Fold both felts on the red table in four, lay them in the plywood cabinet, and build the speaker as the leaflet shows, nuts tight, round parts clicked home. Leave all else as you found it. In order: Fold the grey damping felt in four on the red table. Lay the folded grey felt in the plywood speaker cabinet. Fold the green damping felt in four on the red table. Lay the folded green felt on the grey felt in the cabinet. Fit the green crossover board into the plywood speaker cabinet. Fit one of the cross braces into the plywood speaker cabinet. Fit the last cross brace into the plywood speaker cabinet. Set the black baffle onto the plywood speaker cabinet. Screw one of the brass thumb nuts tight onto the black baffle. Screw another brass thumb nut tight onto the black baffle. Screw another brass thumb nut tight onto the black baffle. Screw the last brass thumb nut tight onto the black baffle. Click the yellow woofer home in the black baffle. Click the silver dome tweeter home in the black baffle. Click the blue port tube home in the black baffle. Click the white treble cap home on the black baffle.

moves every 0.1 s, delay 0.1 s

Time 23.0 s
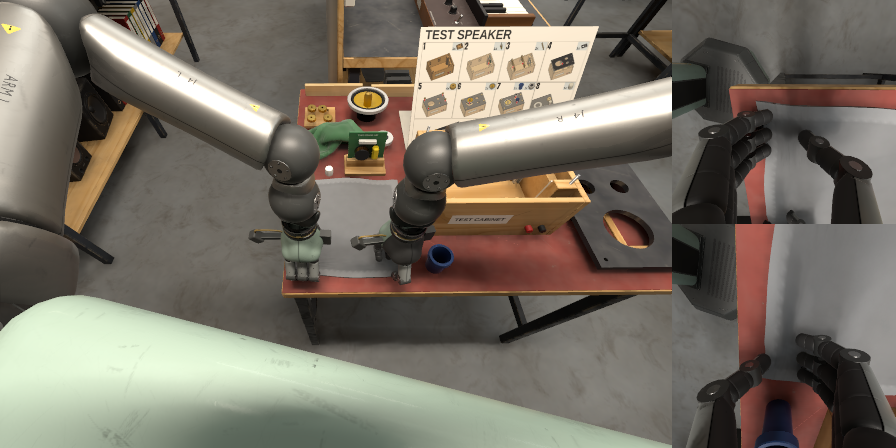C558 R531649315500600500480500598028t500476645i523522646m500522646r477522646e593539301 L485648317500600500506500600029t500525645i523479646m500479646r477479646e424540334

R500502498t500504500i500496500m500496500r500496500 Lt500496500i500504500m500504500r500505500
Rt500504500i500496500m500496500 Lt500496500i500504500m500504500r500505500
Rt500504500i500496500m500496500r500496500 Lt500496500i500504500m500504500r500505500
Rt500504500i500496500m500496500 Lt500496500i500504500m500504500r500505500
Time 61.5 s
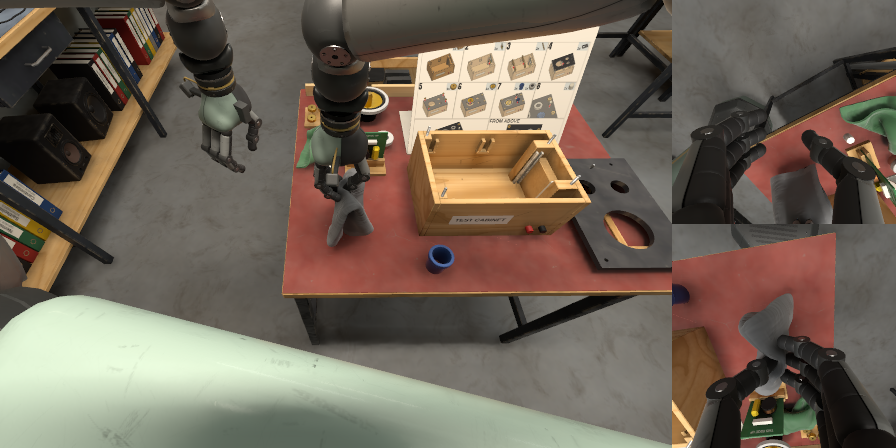C558 R502614340500600500400500506007t500483645i523502646m500508647r477501645e560514300 L452610361500600500555500583040t500530645i523472646m500472646r477472647e398520316

hold
hold
hold
hold
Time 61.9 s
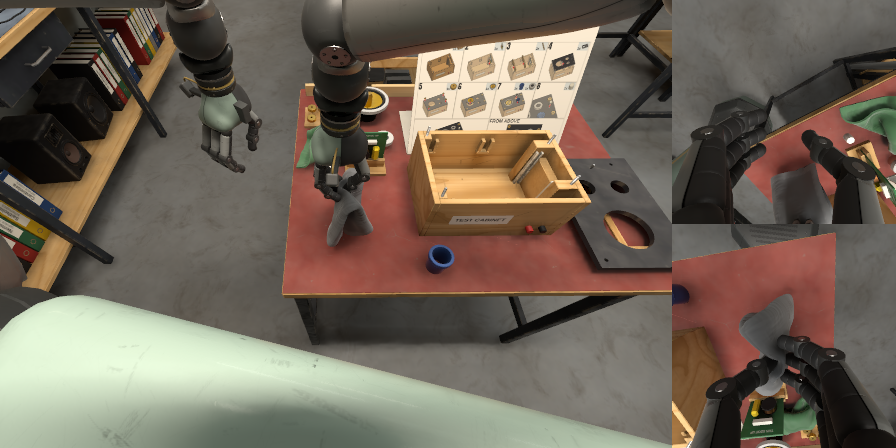C558 R502614340500600500400500506007t500483645i523502646m500508647r477501645e560514300 L452610361500600500555500583040t500530645i523472646m500472646r477472647e398520316

R492499499500500503500e496501500
R481499500501500506500
R473499501501500509500
R470499500501500511500
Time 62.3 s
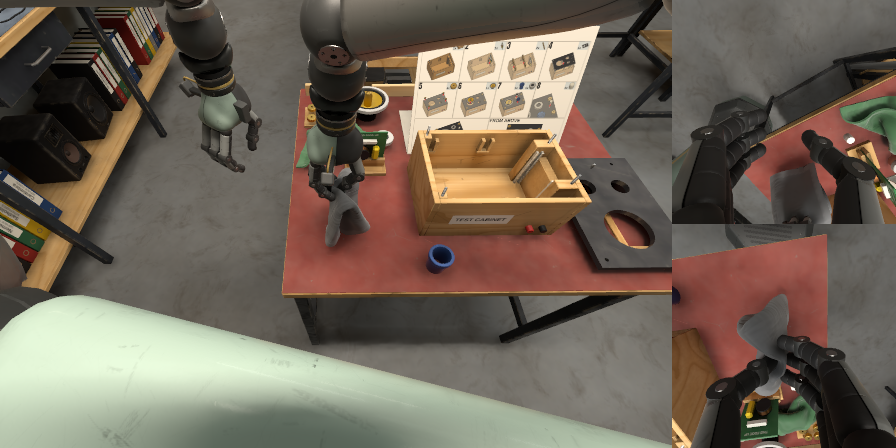C558 R498614341496600500400496506007t500484645i523502646m500508647r477501645e560514300 L452610361500600500555500583040t500530645i523472646m500472646r477472647e398520316

R473500500501500512500
R479500500501500513500r500498500
R486500500501500513500
R492501499501500513500
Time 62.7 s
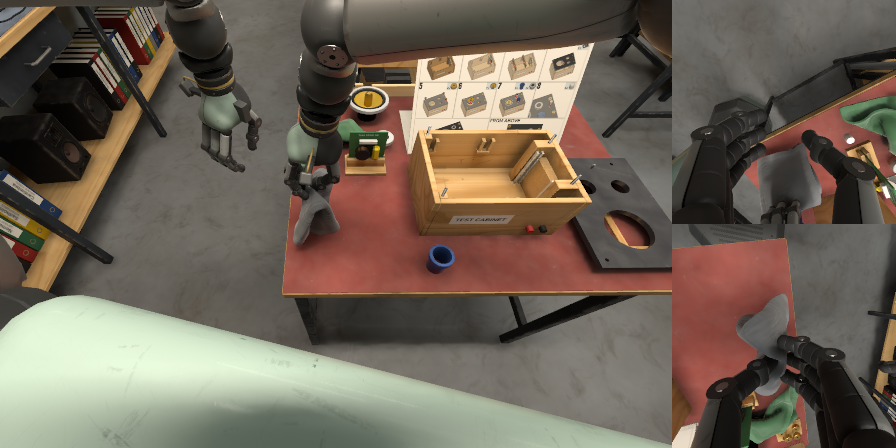C558 R486614341479598502403479506006t500484645i523502646m500508647r477501645e563519302 L452610361500600500555500583040t500530645i523472646m500472646r477472647e398520316

R498502499501500512500
R504504498501500511500
R513509498500500509500r500499499e529514499
R521514498500500507500e530514497
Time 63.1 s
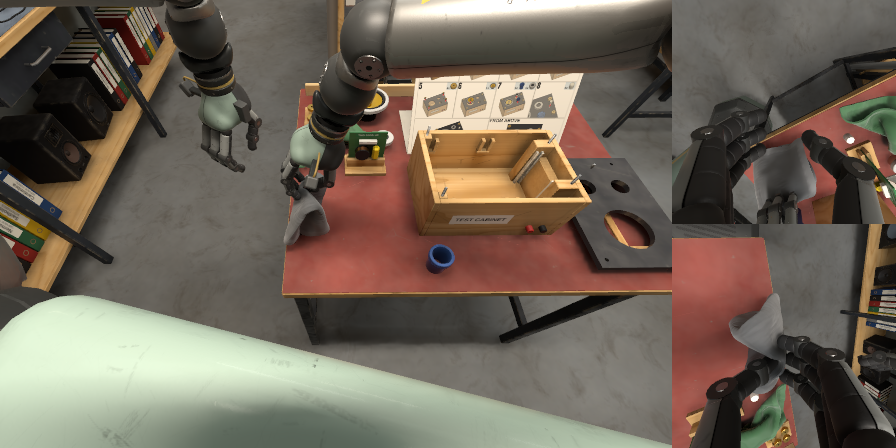C558 R484616341462592503408462506006t500484645i523502646m500508647r477500646e575525303 L452610361500600500555500583040t500530645i523472646m500472646r477472647e398520316

R523516498501500506500e530515496
R522517497500500505500
R520516497500500504500
R518516498
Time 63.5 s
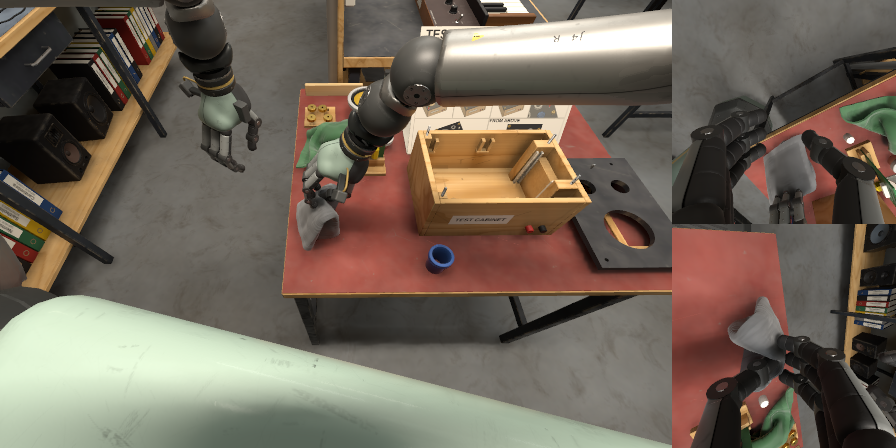C558 R492623341453588503412453506006t500484645i523502646m500508647r477499645e587532301 L452610361500600500555500583040t500530645i523472646m500472646r477472647e397520316

R517516498500499501500
R516515499500500501500
R515514498500500502500
R516514498
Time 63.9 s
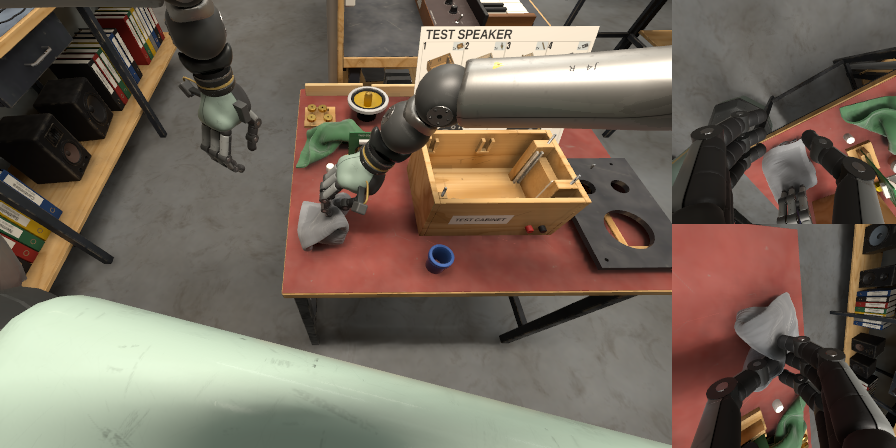C558 R500630340451587503413451506006t500484645i523502646m500508647r477499645e594537300 L452610361500600500555500583040t500530645i523472646m500472646r477472647e397520316

R515514498
R514513498
R513512498e505504498
R513512498
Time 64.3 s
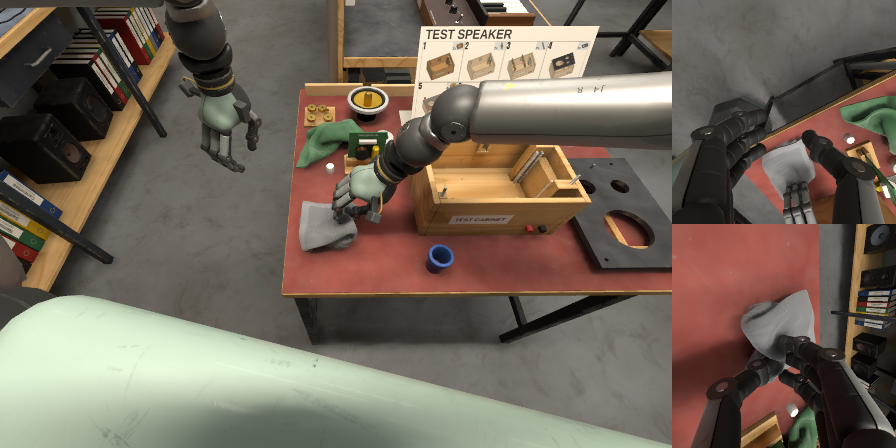C558 R506636340450586503414450506006t500485645i523502646m500508647r477499645e598541298 L452610361500600500555500583040t500530645i523472646m500472646r477472647e397520316

R513512499
R513512498
R510509498
R507505499
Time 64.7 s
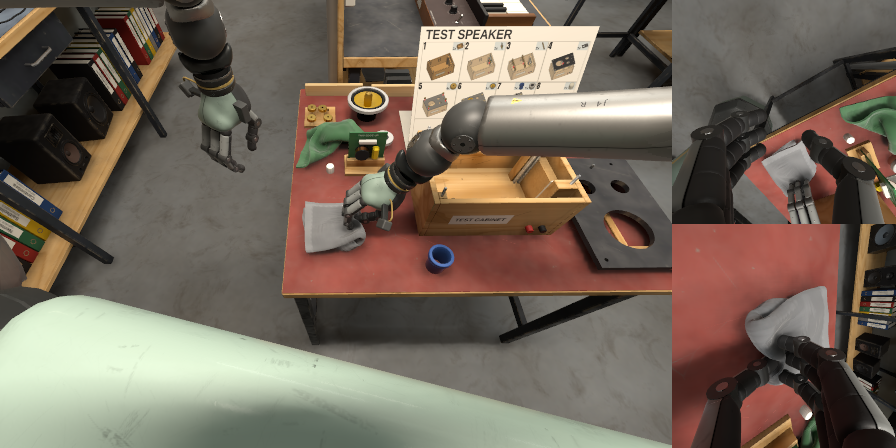C558 R511642340450586503414450506006t500484645i523502646m500508647r477499645e601543297 L452610361500600500555500583040t500530645i523472646m500472646r477472647e397520316

R504502499
hold
R500500499
hold
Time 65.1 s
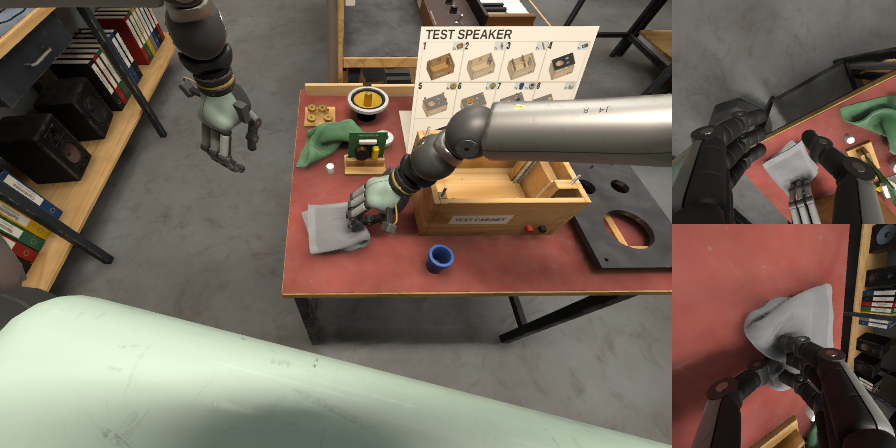C558 R513644340450586503414450506006t500484645i523502646m500508647r477499645e602544297 L452610361500600500555500583040t500530645i523472646m500472646r477472647e397520316

hold
hold
R497492499501500498500
R493484499500500496500
R490475500500500493500
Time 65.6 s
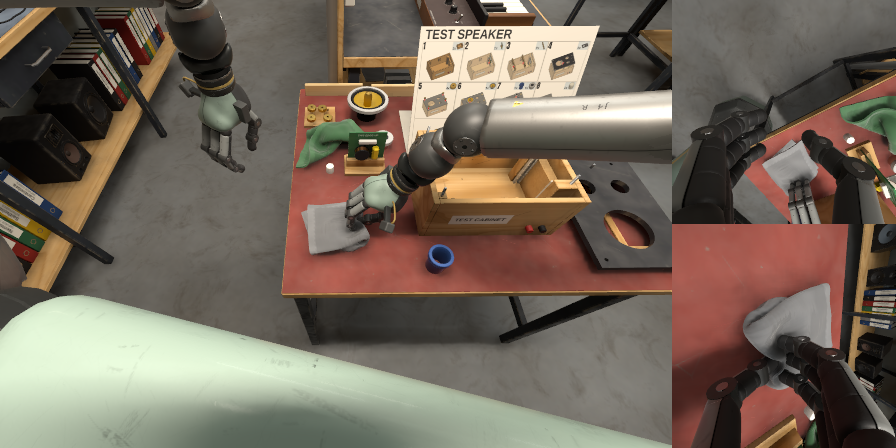C558 R512642340452587503413451505006t500484645i523502646m500508647r477499645e601543297 L452610361500600500555500583040t500530645i523472646m500472646r477472647e397520316

R488469500500500491500
R488466500500500491500e472469506
R491466500499500491500
R496466501499500491500
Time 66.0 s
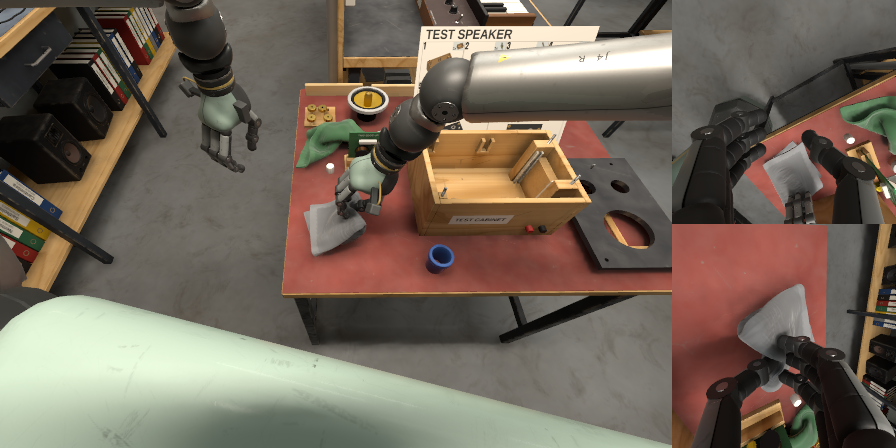C558 R507629340463593503407463506006t500484645i523502646m500508647r477499645e593532299 L452610361500600500555500583040t500530645i523472646m500472646r477472647e397520316

R499466501499500492500
R502464501500500493500i500498499
R504463501500500493500
R506462501500500493500e484472492
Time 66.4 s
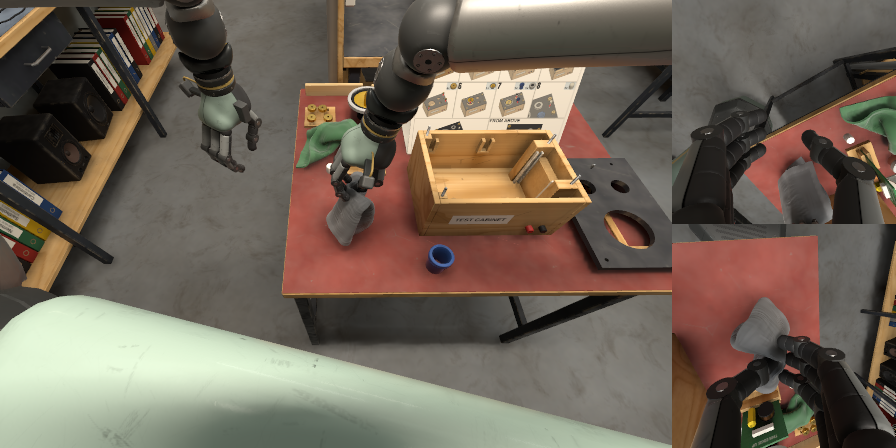C558 R507614341474597502404474506006t500484645i523502646m500508647r477499645e585520298 L452610361500600500555500583040t500530645i523472646m500472646r477472647e397520316

R507463502499500493500e483472491
R508465502499500493500e484475491
R510467502500500493500e485478491
R511470503500500493500e485480491
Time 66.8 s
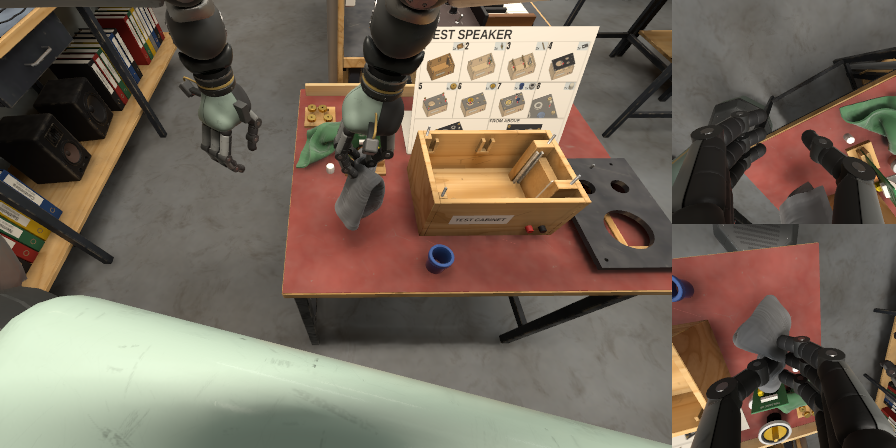C558 R511598343484599501401484506006t500484645i523502646m500508647r477499645e579508294 L452610361500600500556500583040t500530645i523472646m500472646r477472647e398520316

R512473504499500494500e485483492
R515477504499499496500
R518479505500499497500
R522481506500499497500
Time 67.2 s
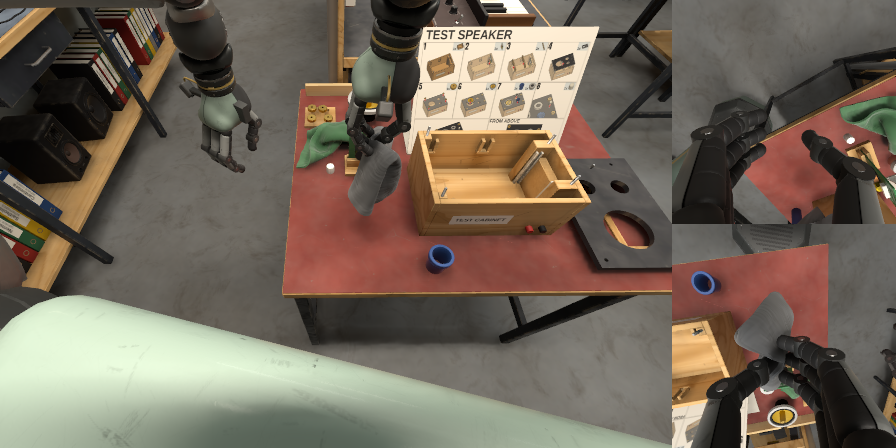C558 R516588345492600500401492506005t500484645i523502646m500508647r477499645e575500290 L452610361500600500555500583040t500530645i523472646m500472646r477472647e398520316

R527481507500498497500
R530482507500498498500
R532483509500499498500
R534485509500499498500
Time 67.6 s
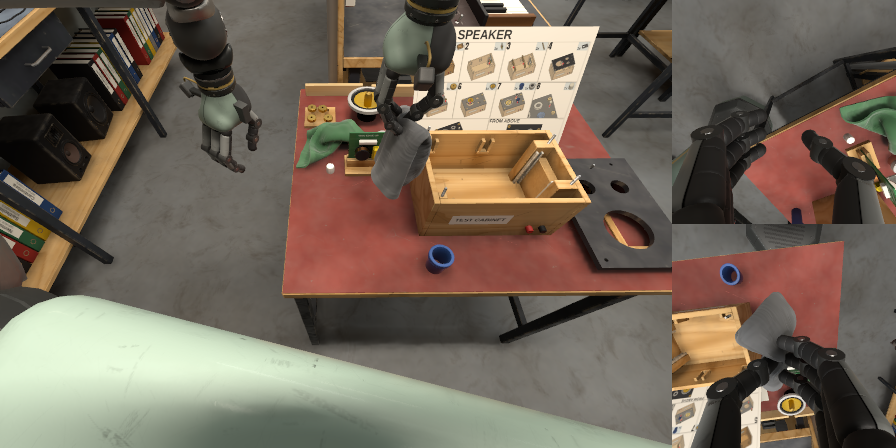C558 R528580349495600500400495503005t500484645i523502646m500508647r477499645e576496286 L452610361500600500555500583040t500530645i523472646m500472646r477472647e398520316

R535487508501498498500
R536490508500498497500e500494494
R535492508500499497500e498496496
R533495507500499498500e501499498
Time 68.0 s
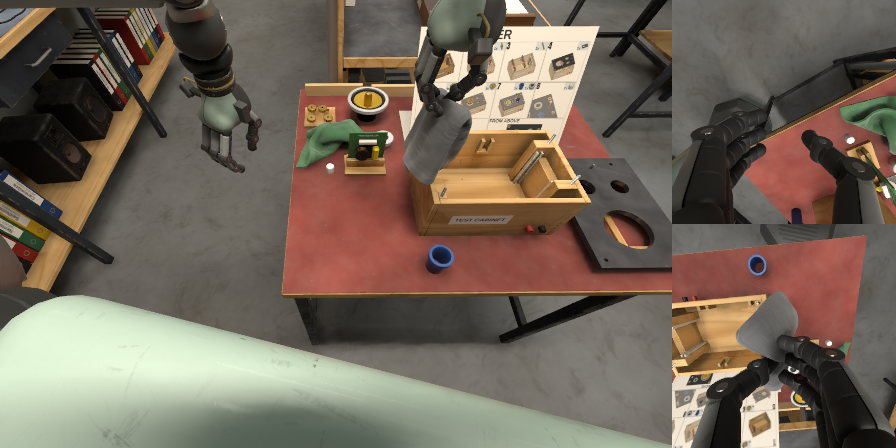C558 R543575353498600500400498501005t500484645i523502646m500508647r477499645e577493283 L452610361500600500555500583040t500530645i523472646m500472646r477472647e397520316

R534498506
R534499506
R536500506
R537501506501500499500
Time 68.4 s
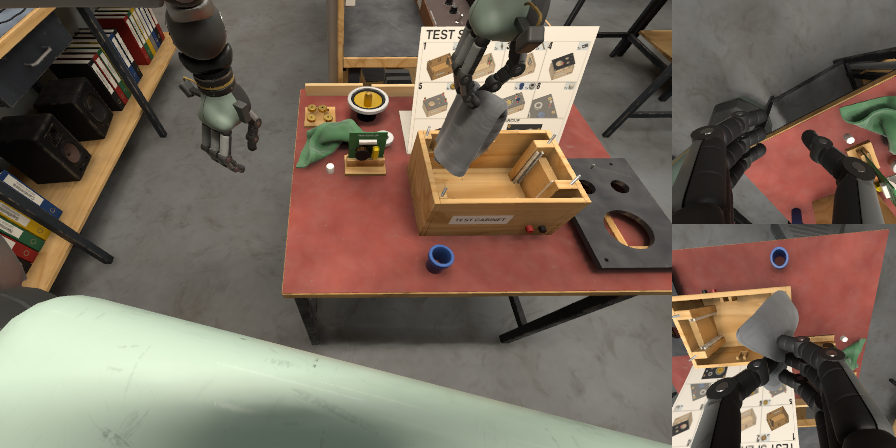C558 R558574356499600500400499500005t500484645i523502646m500508647r477499645e580492282 L452610361500600500555500583040t500530645i523472646m500472646r477472647e397520316

R536502506
R536502506
R536503505
R534504503e508511506
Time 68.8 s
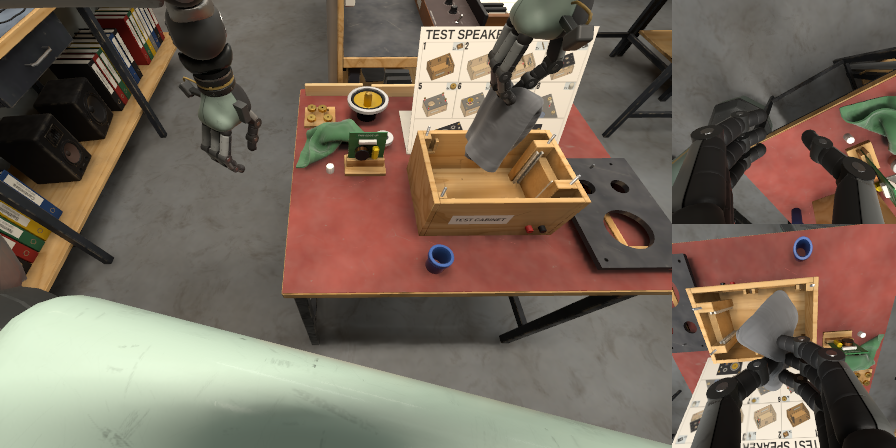C558 R574575360500600500400500500005t500484645i523502646m500508647r477499645e584494282 L452610361500600500555500583040t500530645i523472646m500472646r477472647e397520316

R532505502e508511506
R529506501
R525507500
R523513499
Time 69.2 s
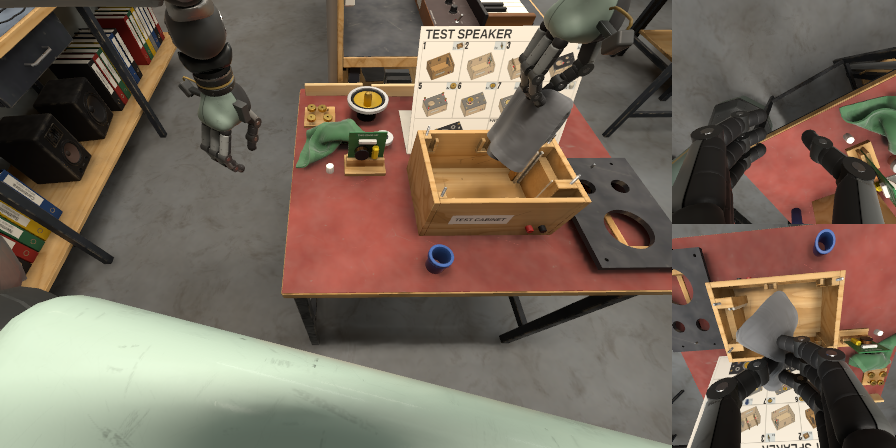C558 R587578361500600500400500500005t500484645i523502646m500508647r477499645e588497283 L452610361500600500555500583040t500530645i523472646m500472646r477472647e397520316

R521520499e513516508
R519527499e516520508
R518531499
R513527498
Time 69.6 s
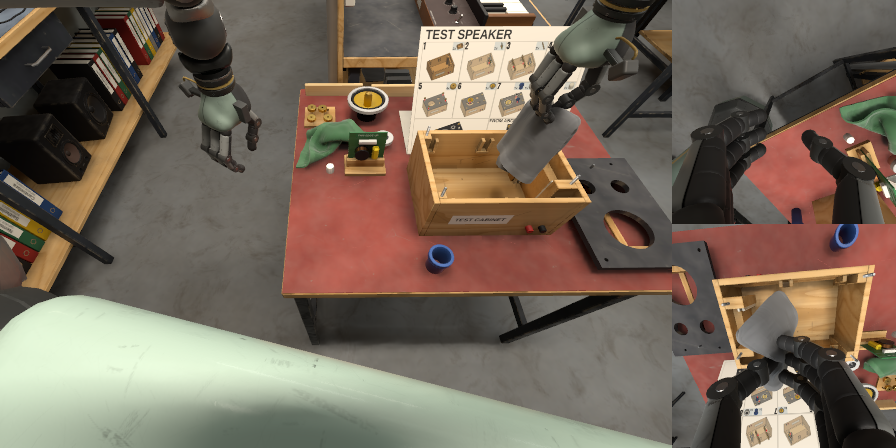C558 R596588361500600500400500500005t500484645i523502646m500508647r477499645e595503284 L452610361500600500555500583040t500530645i523472646m500472646r477472647e397520316

R508519498e510517506
R504510498
hold
hold
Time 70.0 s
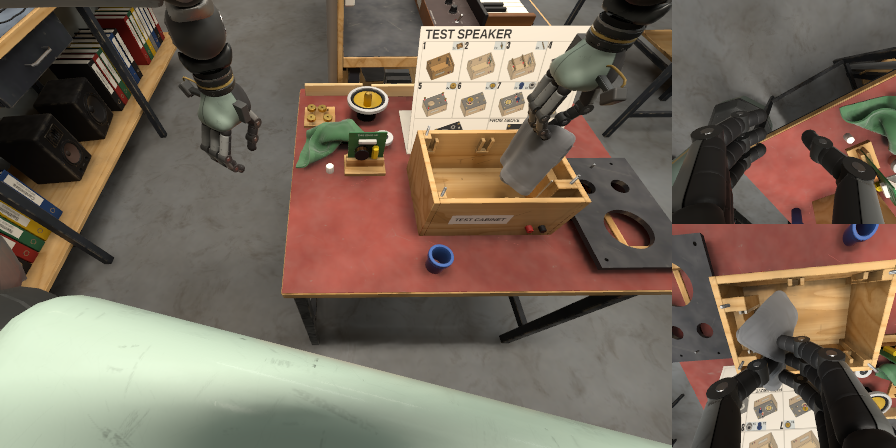C558 R599595361500600500400500500005t500484645i523502646m500508647r477499645e600509285 L452610361500600500555500583040t500530645i523472646m500472646r477472647e397520316

hold
hold
hold
R499499499
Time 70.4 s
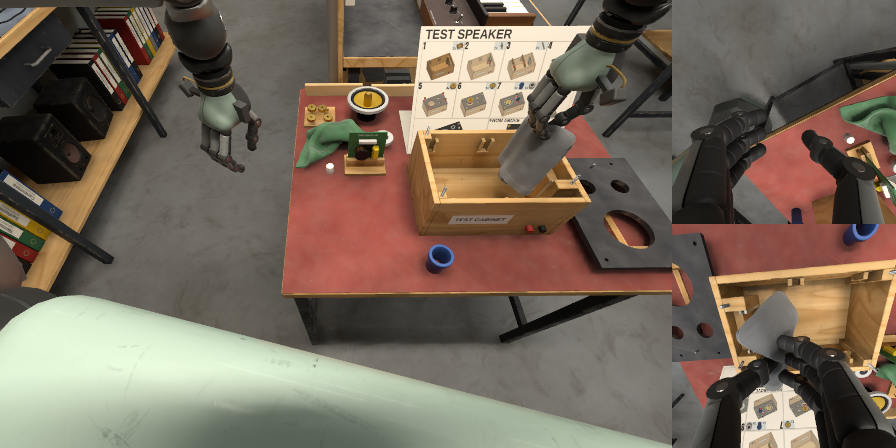C558 R599595361500600500400500500005t500484645i523502646m500508647r477499645e600509285 L452610361500600500555500583040t500530645i523472646m500472646r477472647e397520316

hold
hold
hold
hold
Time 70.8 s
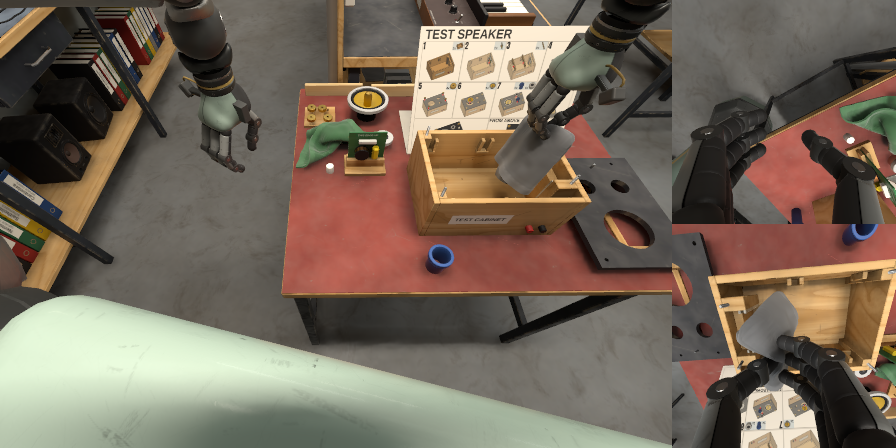C558 R599595361500600500400500500005t500484645i523502646m500508647r477499645e600509285 L452610361500600500555500583040t500530645i523472646m500472646r477472647e397520316

hold
hold
hold
hold
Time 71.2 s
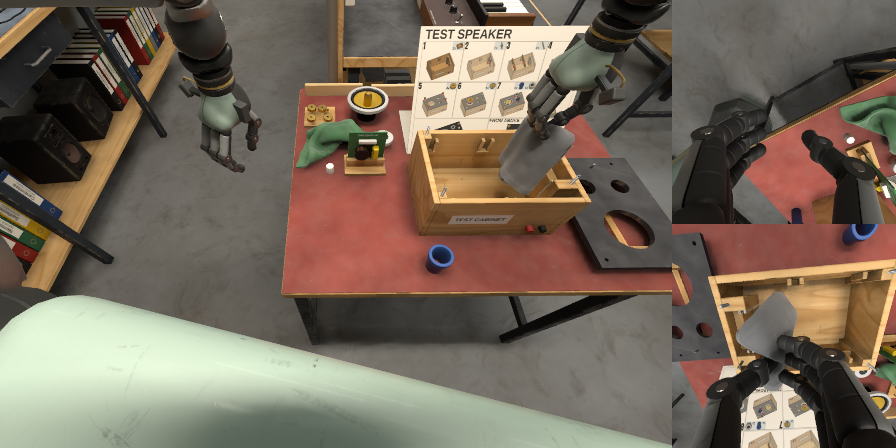C558 R599595361500600500400500500005t500484645i523502646m500508647r477499645e600509285 L452610361500600500555500583040t500530645i523472646m500472646r477472647e397520316

hold
hold
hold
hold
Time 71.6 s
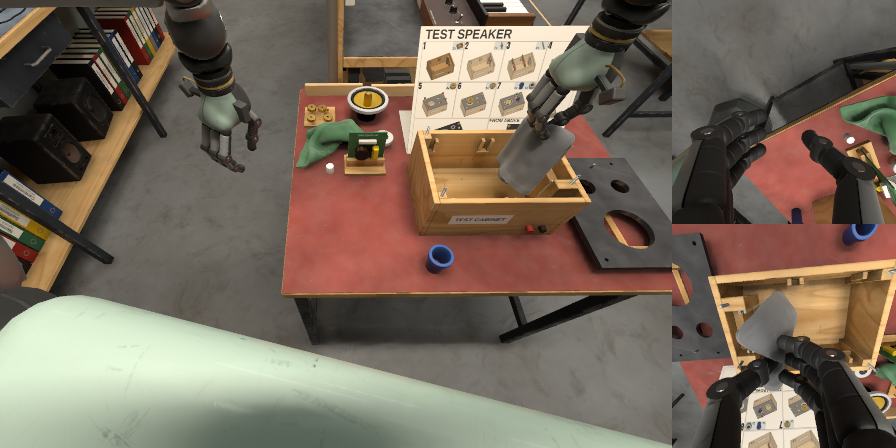C558 R599595361500600500400500500005t500484645i523502646m500508647r477499645e600509285 L452610361500600500555500583040t500530645i523472646m500472646r477472647e397520316

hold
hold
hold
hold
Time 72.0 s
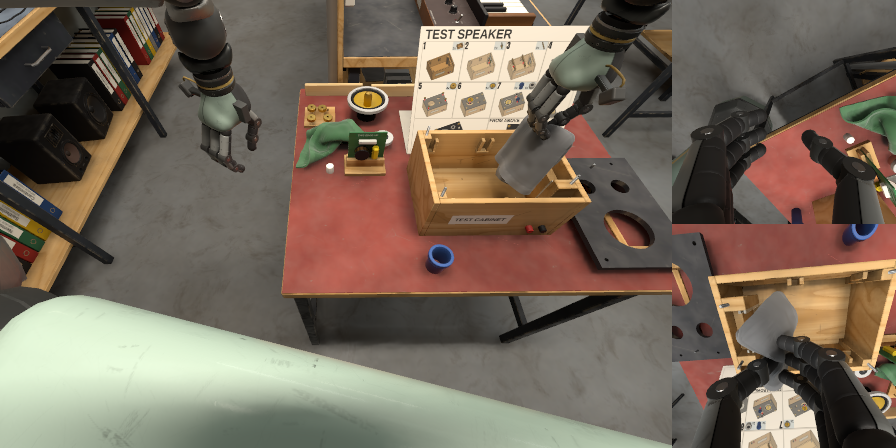C558 R599595361500600500400500500005t500484645i523502646m500508647r477499645e600509285 L452610361500600500555500583040t500530645i523472646m500472646r477472647e397520316

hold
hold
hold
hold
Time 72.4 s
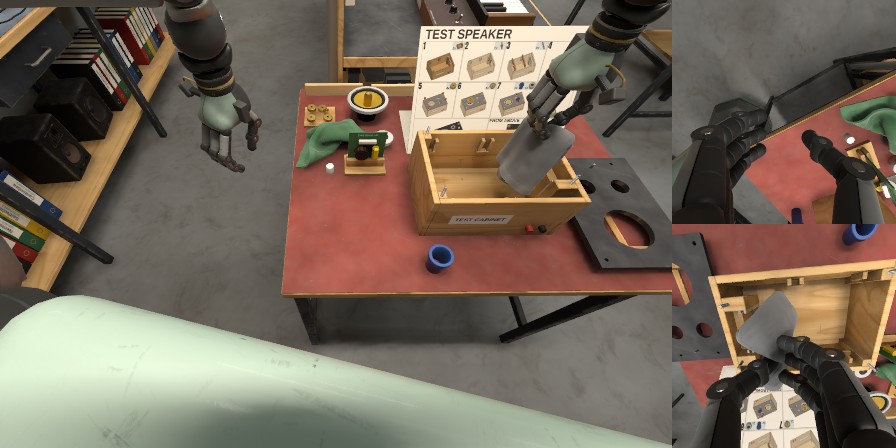C558 R599595361500600500400500500005t500484645i523502646m500508647r477499645e600509285 L452610361500600500555500583040t500530645i523472646m500472646r477472647e397520316

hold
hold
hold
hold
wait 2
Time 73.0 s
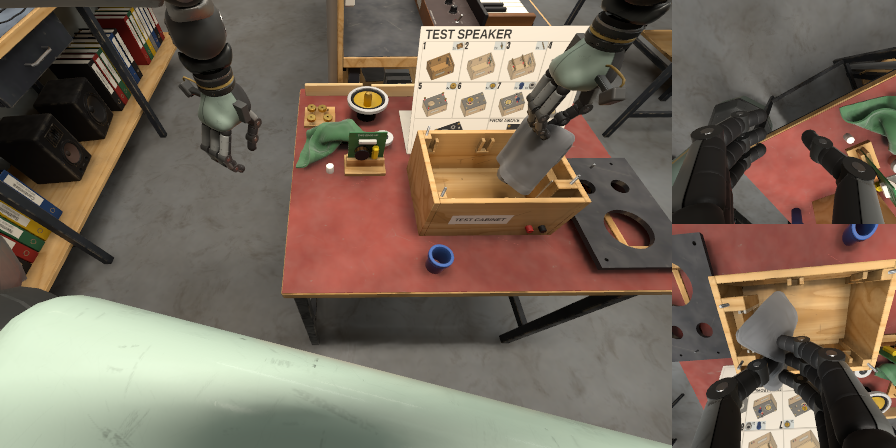C558 R599595361500600500400500500005t500484645i523502646m500508647r477499645e600509285 L452610361500600500555500583040t500530645i523472646m500472646r477472647e397520316

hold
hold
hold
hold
Ri500502500r500502500
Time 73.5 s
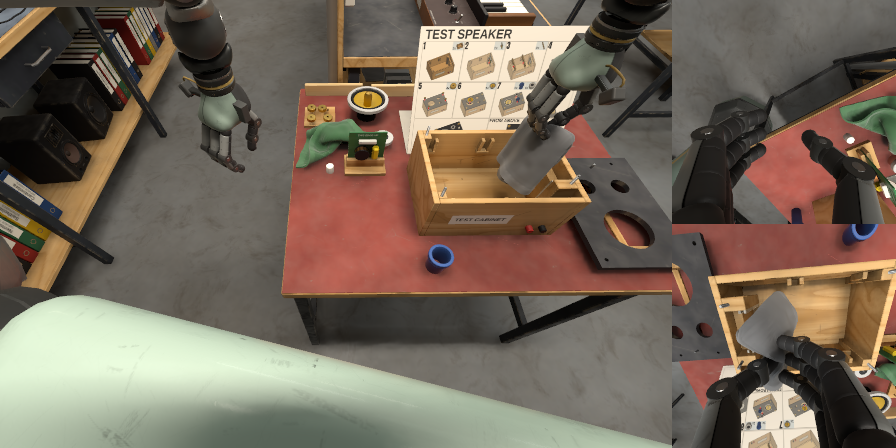C558 R599595361500600500400500500005t500484645i523502646m500508647r477499645e600509285 L452610361500600500555500583040t500530645i523472646m500472646r477472647e397520316

hold
Ri500502500r500502500
Ri500502500r500502500
Ri500502500r500502500
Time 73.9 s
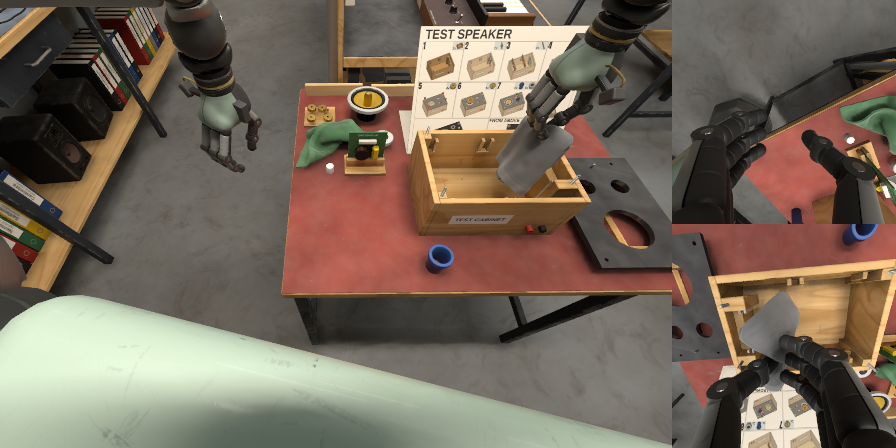C558 R599595361500600500400500500005t500485645i523504646m500508647r477501645e600509285 L452610361500600500555500583040t500530645i523472646m500472646r477472647e397520316

Ri500502500r500502500
Ri500502500r500502500
Ri500502500r500502500
Ri500502500r500502500
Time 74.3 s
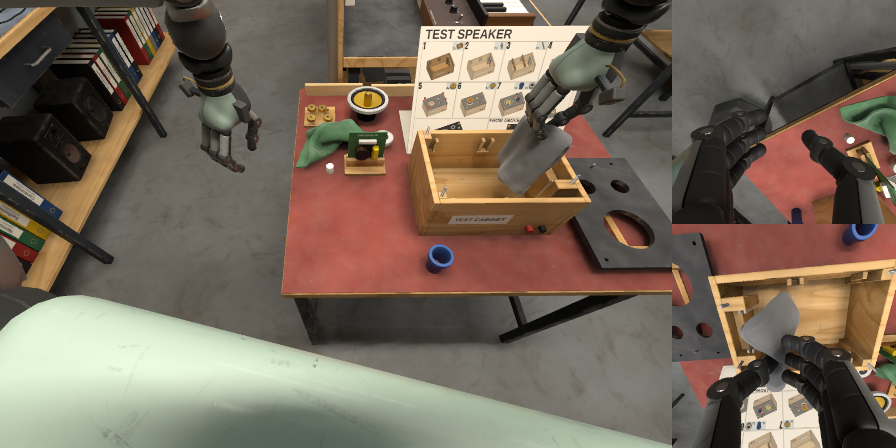C558 R599595361500600500400500500005t500485645i523507646m500508647r477503645e600509285 L452610361500600500555500583040t500530645i523472646m500472646r477472647e397520316

Ri500502500r500502500
Ri500502500r500502500
Ri500502499r500503500
Ri500502499r500503500
Ri500502499r500503500
Ri500503500r500504501
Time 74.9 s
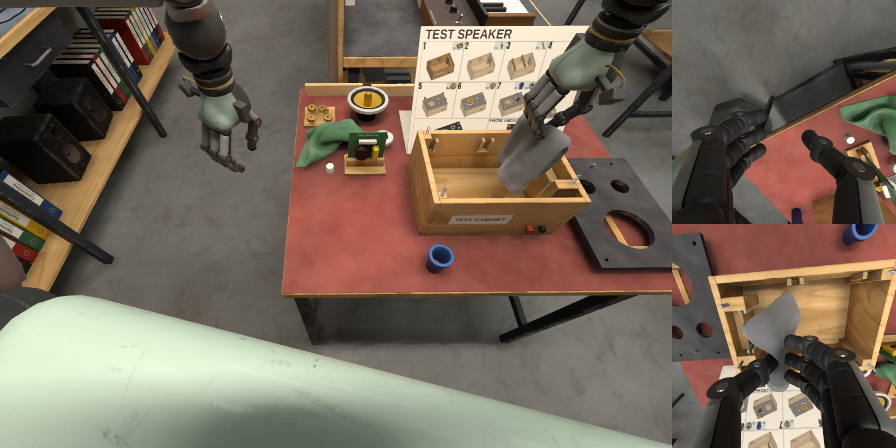C558 R599595361500600500400500500005t500485644i523510645m500508647r477507645e600509285 L452610361500600500555500583040t500530645i523472646m500472646r477472647e397520316

Ri500504500r500504501
Ri500504501r500504501
Ri500504501r500504501
Ri500504501r500504501
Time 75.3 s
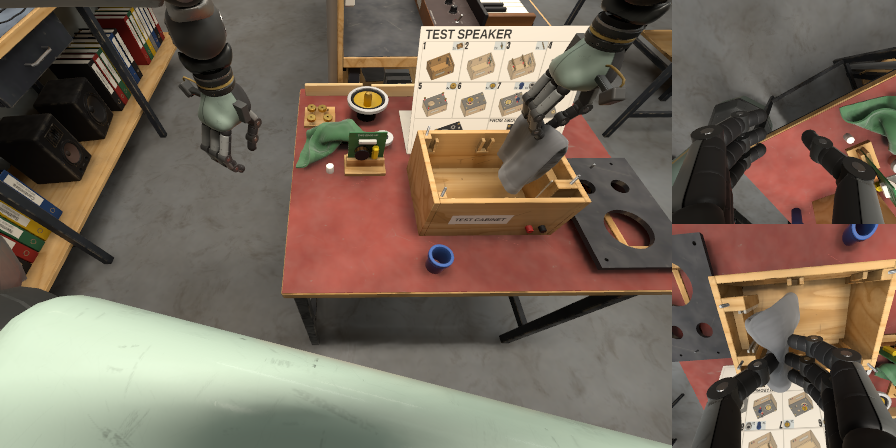C558 R599595361500600500400500500005t500485644i523514645m500508647r477511645e600509285 L452610361500600500555500583040t500530645i523472646m500472646r477472647e397520316

Ri500504501r500504501
Ri500504501r500504501
Ri500504500r500504500
hold
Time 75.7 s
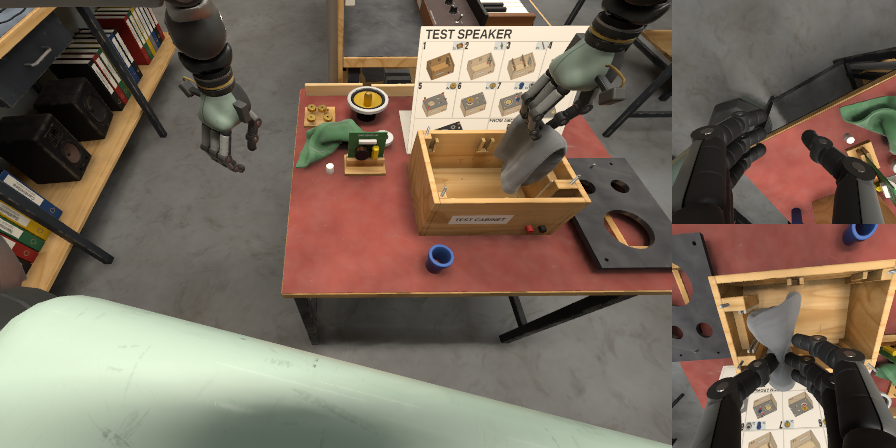C558 R599595361500600500400500500005t500485644i523518646m500508647r477515646e600509285 L452610361500600500555500583040t500530645i523472646m500472646r477472647e397520316

Ri500503500
hold
hold
Ri500501500
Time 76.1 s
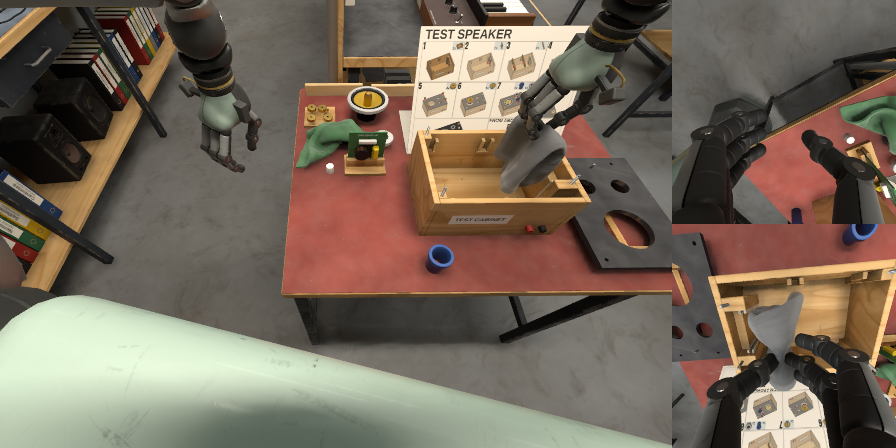C558 R599595361500600500400500500005t500485644i523522646m500508647r477518646e600509285 L452610361500600500555500583040t500530645i523472646m500472646r477472647e397520316

hold
hold
hold
hold
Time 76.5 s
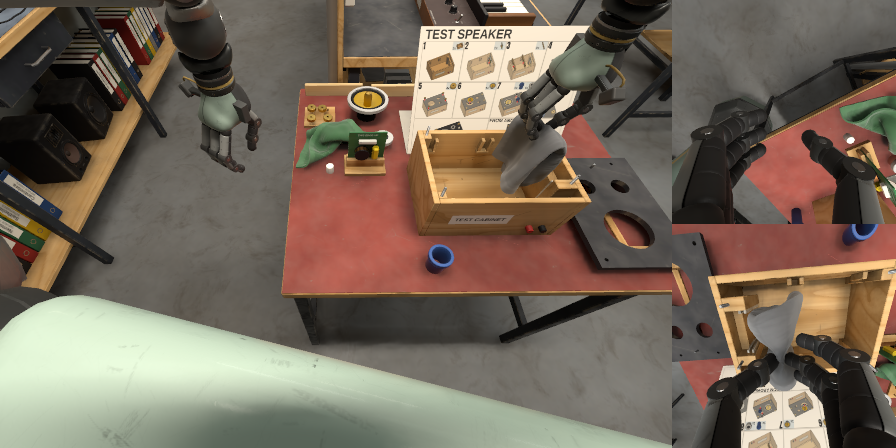C558 R599595361500600500400500500005t500485644i523522646m500508647r477518646e600509285 L452610361500600500555500583040t500530645i523472646m500472646r477472647e397520316

hold
hold
R501505498500500499500
R502511498500500497500
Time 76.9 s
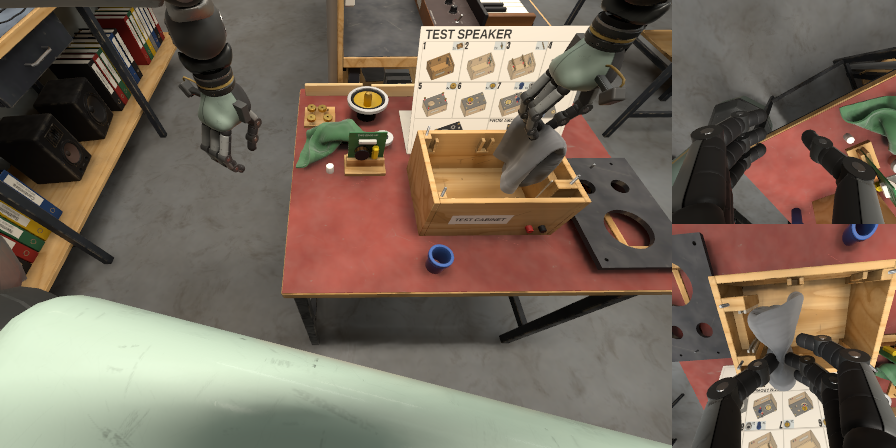C558 R599595361500600500400500500005t500485644i523522646m500508647r477518646e600509285 L452610361500600500555500583040t500530645i523472646m500472646r477472647e397520316

R502517498500500494500
R502521498499500492500
R501521498499500492500
R500520498500500492500
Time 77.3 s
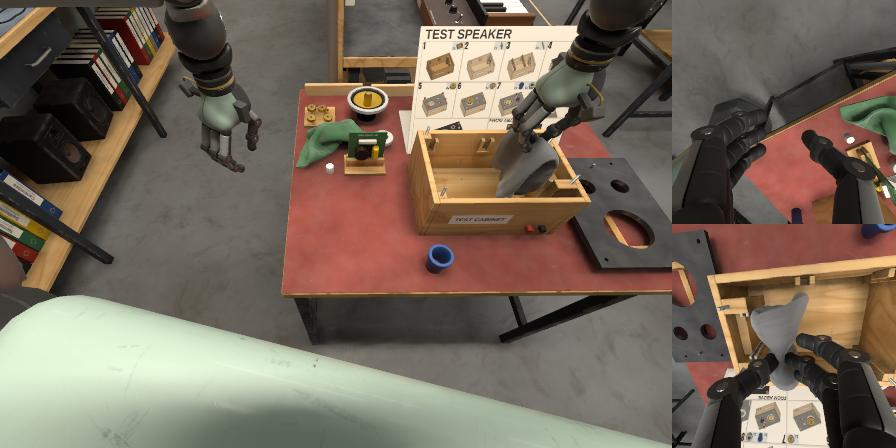C558 R600603361510600499400510500005t500485644i523522646m500508647r477518646e599511287 L452610361500600500555500583040t500530645i523472646m500472646r477472647e397520316

R498520497500500492500
R495519497500500492500
R489517498500500493500
R483515499500500493500
